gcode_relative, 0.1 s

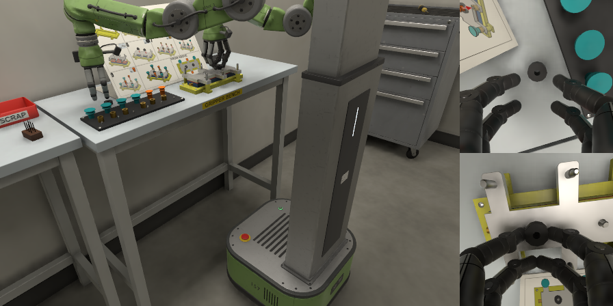R 392 15 921, 0 0 -100, 9 100 0, 20, tips 18 -18 146, 18 19 146, -18 5 142, -18 -6 142. L 480 452 908, 0 0 -100, -91 42 0, 37, tips 18 26 147, 18 -27 147, -18 -26 147, -18 27 147. Base. Camera -509 877 1258, 60 -62 -51, -72 -69 -2

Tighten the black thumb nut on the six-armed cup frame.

T1 G91 G1 X-1.4 Y-3.3 Z0.0 A0.0 B0.0 C-12.4 S5.9
T2 G91 G1 X0.0 Y0.0 Z0.0 A0.0 B0.0 C0.0 S36.6
